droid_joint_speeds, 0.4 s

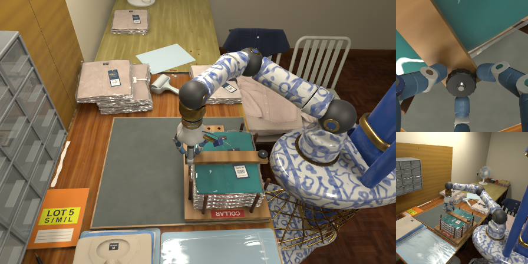R joints 44 78 101 95 103 -99 -151, 538 31 163, 0 0 -100, 91 40 0, 37, tips 0 -27 147, 23 13 147, -23 14 147. Torso joints 495. Base. Camera 609 549 856, -12 -66 -74, -99 11 5

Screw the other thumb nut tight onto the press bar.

[0.00, 0.00, -0.01, 0.00, 0.01, 0.01, 0.05, 0.81, 0.000, 0.013, 0.000, -0.011, -0.004, 0.000, 0.013, -0.007, 0.000, 0.000, 0.000, 0.000, 0.000]
